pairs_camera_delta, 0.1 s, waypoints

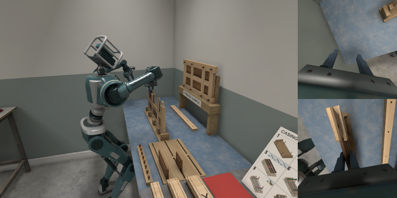R 20 -49 1527, 4 95 32, 98 -11 19, 15. L -184 -199 1807, 33 76 56, -40 65 -65, 59. Base. Camera 692, -3 -94 -33

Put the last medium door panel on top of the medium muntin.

R: position x=+2 y=+6 z=+2 rotation rx=+0.7 ry=+0.2 rz=+0.4 grip=-15 | L: position x=+0 y=+0 z=+0 rotation rx=+0.3 ry=+0.5 rz=+0.0 | base forward=+0 left=+0 turn_left=+0.0
